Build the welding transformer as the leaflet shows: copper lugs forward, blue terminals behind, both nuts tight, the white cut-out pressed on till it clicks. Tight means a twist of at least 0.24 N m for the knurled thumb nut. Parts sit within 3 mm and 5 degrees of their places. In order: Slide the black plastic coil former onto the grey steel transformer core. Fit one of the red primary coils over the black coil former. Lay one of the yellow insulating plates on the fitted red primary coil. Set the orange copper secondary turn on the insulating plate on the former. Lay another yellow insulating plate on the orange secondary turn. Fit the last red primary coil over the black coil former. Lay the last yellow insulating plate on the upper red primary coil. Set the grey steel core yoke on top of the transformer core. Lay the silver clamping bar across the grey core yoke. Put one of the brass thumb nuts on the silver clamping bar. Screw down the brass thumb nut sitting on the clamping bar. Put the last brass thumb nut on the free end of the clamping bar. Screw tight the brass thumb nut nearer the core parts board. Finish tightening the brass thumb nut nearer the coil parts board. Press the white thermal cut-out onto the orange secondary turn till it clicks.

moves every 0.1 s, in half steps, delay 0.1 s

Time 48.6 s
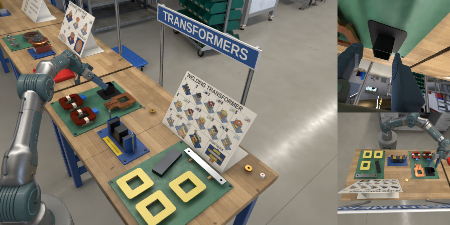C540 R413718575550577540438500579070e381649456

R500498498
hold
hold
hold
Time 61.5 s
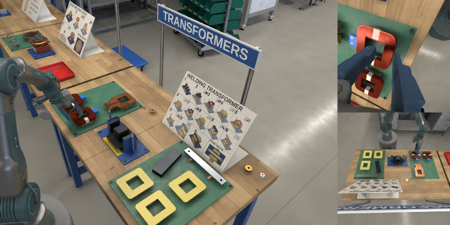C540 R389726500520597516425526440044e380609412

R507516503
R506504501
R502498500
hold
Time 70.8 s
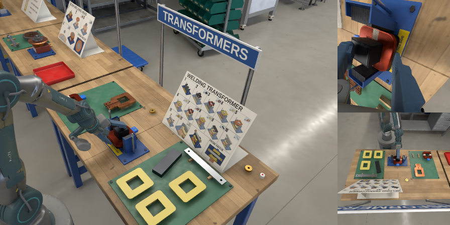C540 R443727464535590527429544445084e392601386

hold
R498500498
hold
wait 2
R497476492502502500500
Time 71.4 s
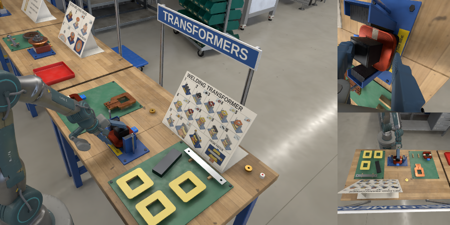C540 R443727464535590527429544445084e392601387

R494452487502506502460
R498430478509518505500
R511424470514532510500
R533426458523548516500
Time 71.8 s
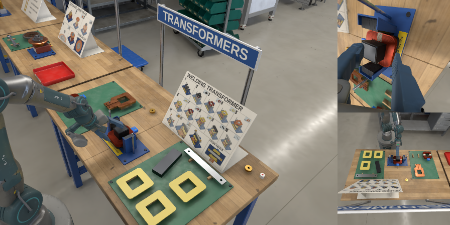C540 R443717461535589528424545453055e388600379

R554434448532558519500
R569452443536566518500
R575466442536568518500
R579480443535570516500
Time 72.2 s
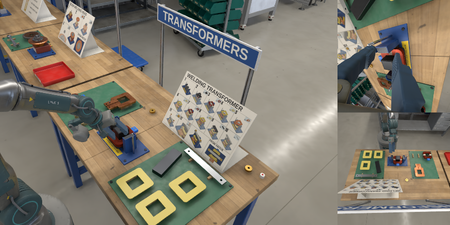C540 R454706451536587533408539498044e382599367

R580486445535570516500
R578492446533572515500
R576498446531572515500
R576502446531572517500
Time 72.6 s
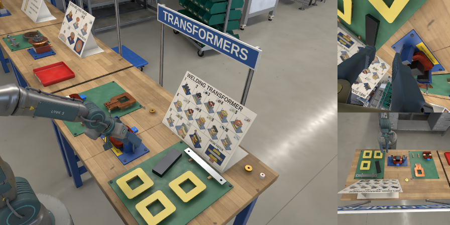C540 R470703441543584535417521551044e381599366

R576504448532572519500
R574506448528572521500
R572510449527570524500
R572514449525570526500
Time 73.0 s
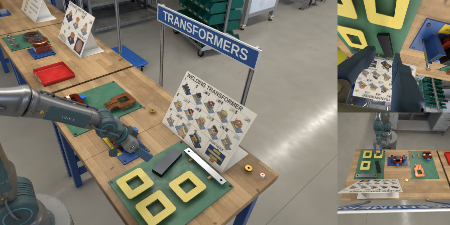C540 R485704430546583530451496587044e385599370

R572516449525570528500
R572516449524570530500
R570520449522570533500
R572524449520568533500
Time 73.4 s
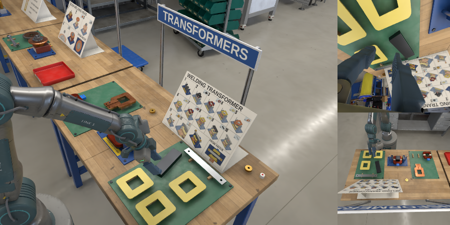C540 R500708420541588524501474596044e397601374

R572528449518568533500
R574534448516566534500
R571540451516564532500
R560544459512554524500
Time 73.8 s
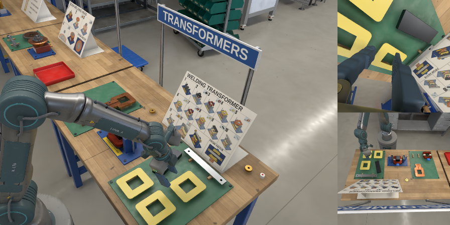C540 R516715410528594519552469580044e416605377

R545540468509542515500
R525530481505528507500
R510518490503516504500
R502506498
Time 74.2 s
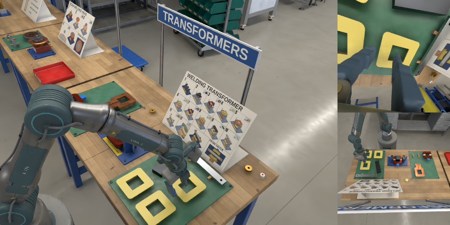C540 R524723404522596518574471560044e430611377

hold
hold
hold
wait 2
R494496503
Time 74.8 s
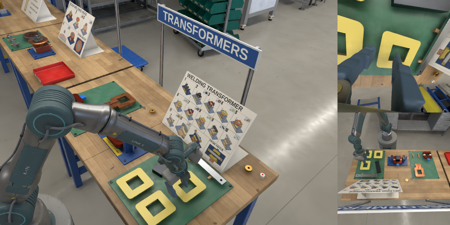C540 R525723404522596518575471559044e431611377

hold
hold
R498498500
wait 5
R498512500
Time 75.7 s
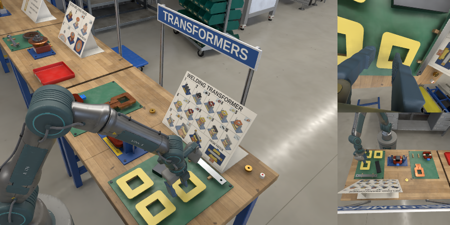C540 R524723404522596518575471560044e430611378

R496526501
R496532499
R494524499502500498500
R493514497
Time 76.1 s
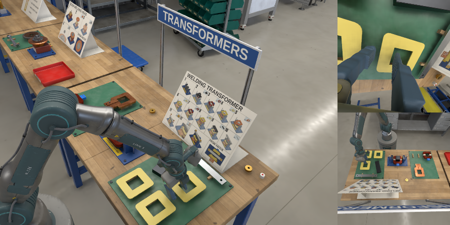C540 R524728404523596518575471559044e432613378

R493504497
R496498499
hold
R496498501500500500460
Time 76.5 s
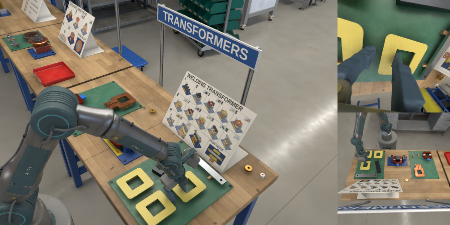C540 R523730404523595518575470559044e433613378

R498498500500500500460
R498498500500500500460
R498496500500500500490
R496494501500500500490
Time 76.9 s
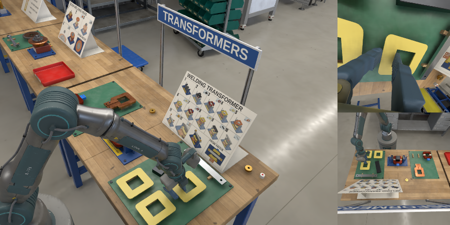C540 R523730404523595519575470559029e433613378

R498482500500500500490
R498470500
R498468500
R498476500
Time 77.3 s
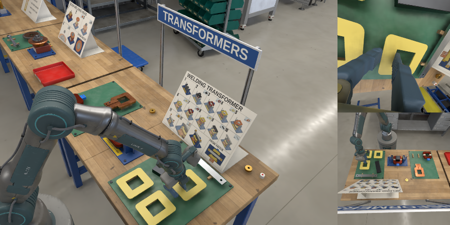C540 R523726404523596519575470559029e431612377

R498486500
hold
hold
hold
R489480508
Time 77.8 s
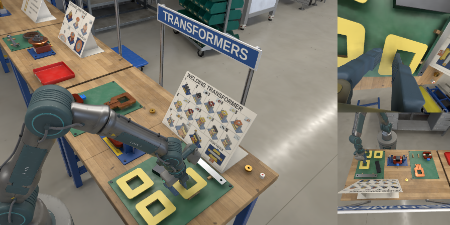C540 R524724404523596519575470559029e430611377

R479462518
R461446531
R447444544
R435444556
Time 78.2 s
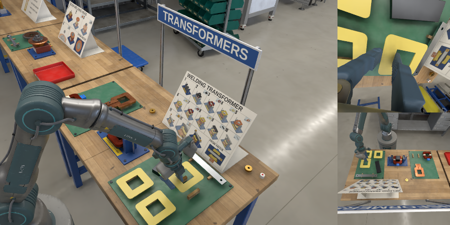C540 R518717408523595518575470559029e425609378

R426446564
R421450569
R417456571500500500500
R415462574
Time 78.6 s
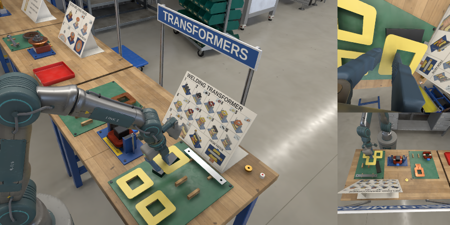C540 R504707421524595518575470559029e411604379

R415466574
R415468574
R413472574
R413476574
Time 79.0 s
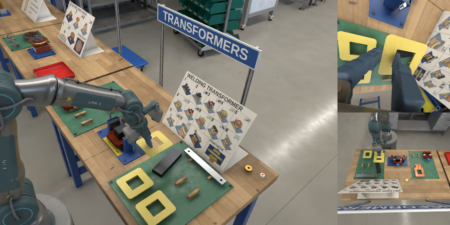C540 R487701436524595518575470559029e399601378

R413482574
R413488574
R412496574
R413506574
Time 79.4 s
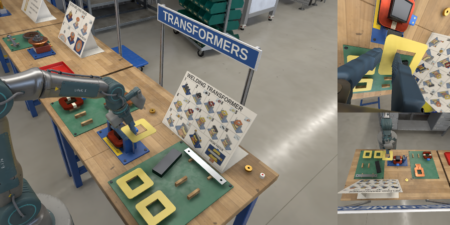C540 R469698451524595517575470559029e393600378

R417516571
R428532563
R440544551
R459550534
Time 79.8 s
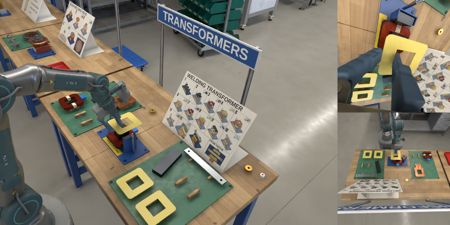C540 R453702465524595518575470559029e391600381

R475546519
R487534506
R494520501
R498508498
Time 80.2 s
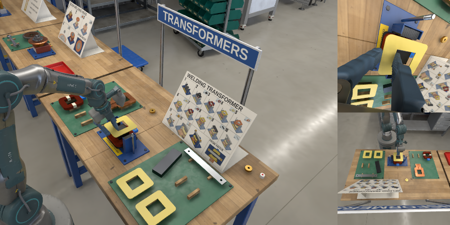C540 R449711469523596518575471559029e393601386

hold
R500498498
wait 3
R501498496
hold
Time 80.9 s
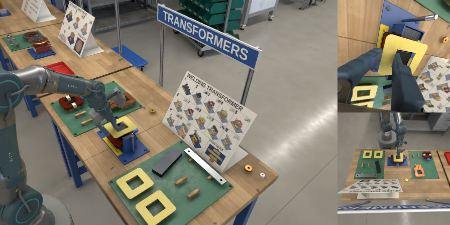C540 R449712469523596518575471559029e394602387

hold
R499496496
hold
hold
R500498498
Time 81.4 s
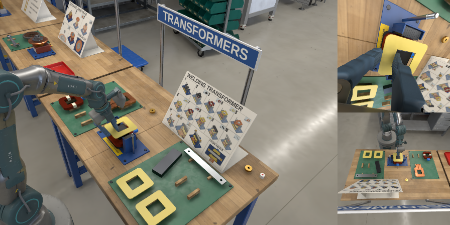C540 R449712469523596518575471559029e394602387

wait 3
R500498498498500502500
R500500500497500505500
R500502500495500507500
R500502500495500507500
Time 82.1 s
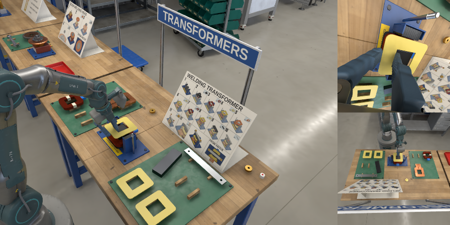C540 R449712469521596516576473560029e394602388

R500502498
R499504496
R499504496
R500502498
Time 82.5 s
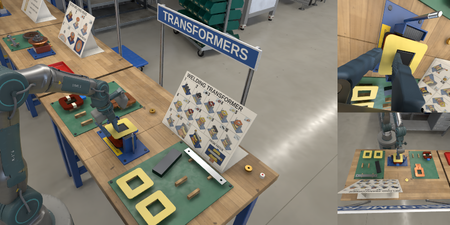C540 R449714469519597515576476560029e396602390

R500500498
hold
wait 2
R500498498500500500513
hold
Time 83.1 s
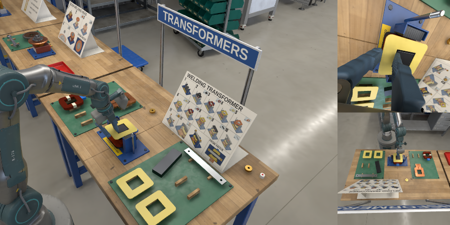C540 R449714469519597515576476560029e396602390

hold
hold
hold
hold
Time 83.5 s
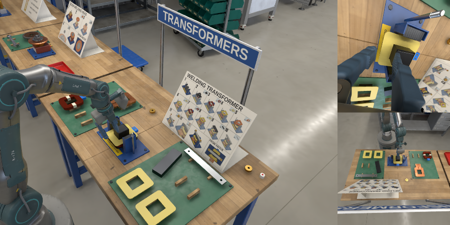C540 R449714469519597515576476560042e396602390

R500498500
R502498502
R504494501
R504490501
R502484502
R500476498
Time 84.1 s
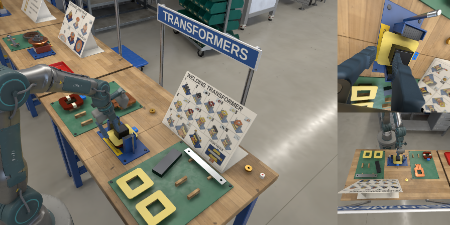C540 R450713470518597514576477560042e396603390

R497476496
hold
hold
hold
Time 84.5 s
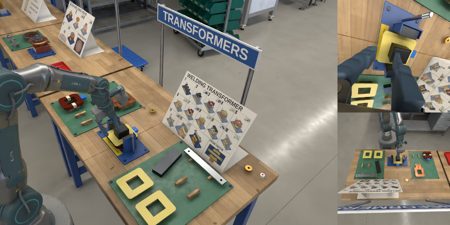C540 R450710469519597515576476560042e395602389

R496480511
R491462528500500500540
R481452556
R475456577500496500500
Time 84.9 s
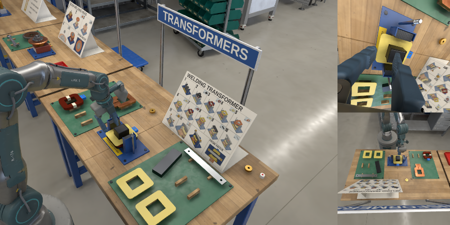C540 R449706473519597515576476560042e395602389

R469464599500486498500
R464472610499472496500
R461482614499454492500
R461492612498438490500
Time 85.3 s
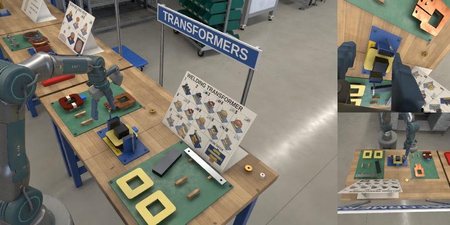C540 R442699494518597516567476570082e396605399

R464500606498428488500
R467506599498424486500
R470512593500424486500
R469520591499424484500
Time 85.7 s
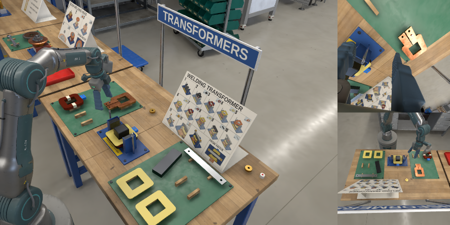C540 R435700516518596522523475594082e397611413

R471530588499424484500
R472542586499426482500
R475554577499430482500
R479564565501436482500
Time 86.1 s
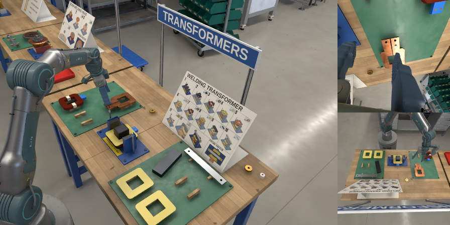C540 R429707535516595529469477592082e397618426

R483566544502448486500
R490558524502462489500
R495540509501478494500
R500522502501488496500
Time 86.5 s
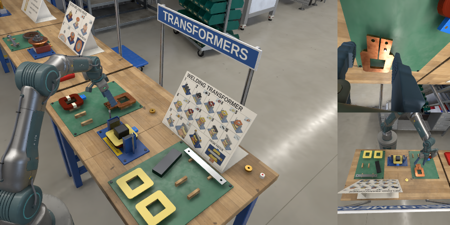C540 R426720543514593533438482577082e398625435

hold
hold
hold
R500498498
hold
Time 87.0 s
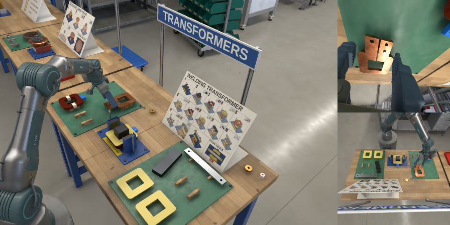C540 R426722544514593534436483575082e398626436

hold
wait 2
R499512496
R500530498
R502540498
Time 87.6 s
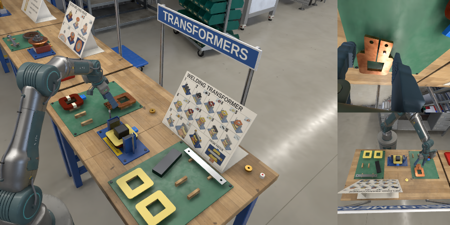C540 R426724543514593534436483575082e398626436

R502536498
R506524497
R508516497
R510504498
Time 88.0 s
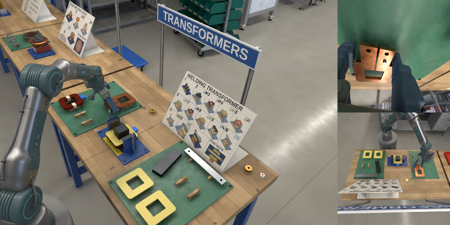C540 R427732544514593534436483575082e399629439

R506498497
hold
hold
hold
R500498498500500500460
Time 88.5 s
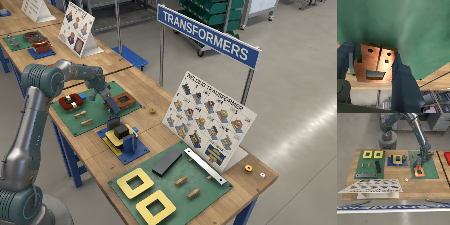C540 R428732544514593534436483575082e399629439

R500498498500500500460
R500496498500500500460
R500496498500500500460
R500494498500500500490
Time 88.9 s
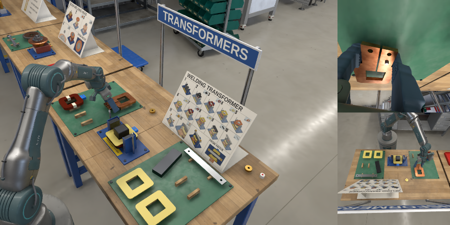C540 R428732544514593534436483575068e399629439

R500486498500500500490
R500476498500500500490
R500466498
R502462498
R502464498
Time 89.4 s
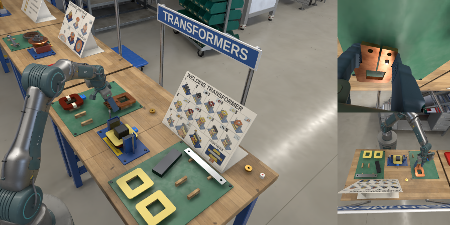C540 R428730544512594533436482575068e400629438

R499468496503500493500
hold
R499484496
R502490498501500494500
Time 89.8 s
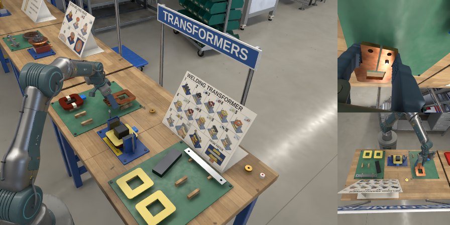C540 R428726544513593534436482575068e399627437

R502490498
hold
hold
hold
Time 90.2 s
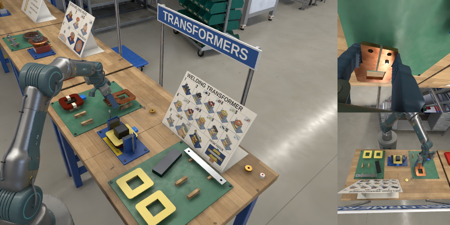C540 R428726544514593534436482575068e399627437

hold
R501488496
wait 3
R505470493
R509448484
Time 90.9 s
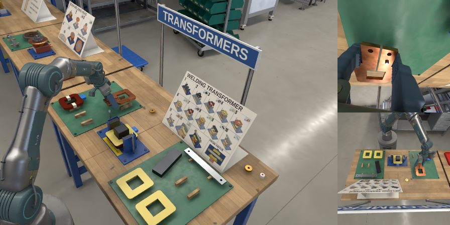C540 R428725544514593534436482575068e399627436

R517424469
R522420450501500494500
R528420428
R527428410
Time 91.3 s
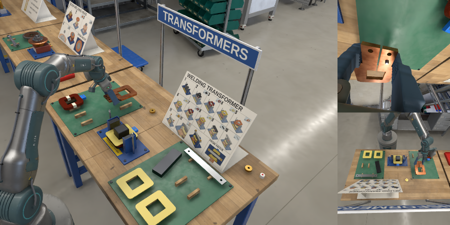C540 R431714538514593534436482575068e399621429

R522440397501500496500
R518448391
R513460386
R510470383
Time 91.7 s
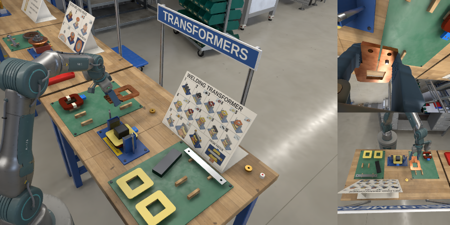C540 R436703519515592535436482575068e398610411

R505482379
R501488380
R499502380
R498514385
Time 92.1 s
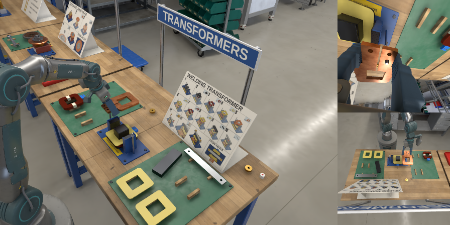C540 R437700495515592535436482575068e393603392

R496530397499500494500
R495538414
R495544438
R497540460
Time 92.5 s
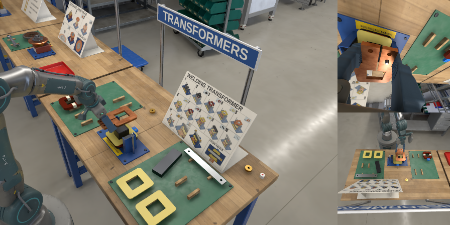C540 R436706475516592536436482574068e388600379

R498528478
R498514488501500496500
R501500494
R501496496
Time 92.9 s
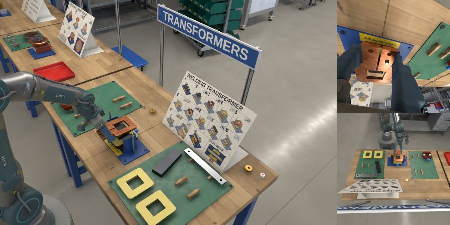C540 R436714470516592535436482575068e389600378

hold
hold
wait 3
R499492496
R499494496502500498500
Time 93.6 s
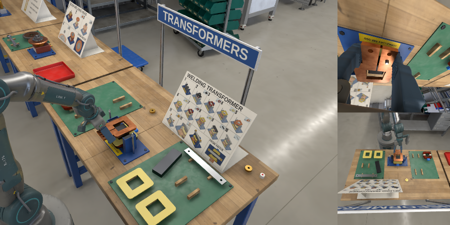C540 R436714470516592535436482575068e389600379

R499498496
R501500496501500496500
R501500496
R502500498
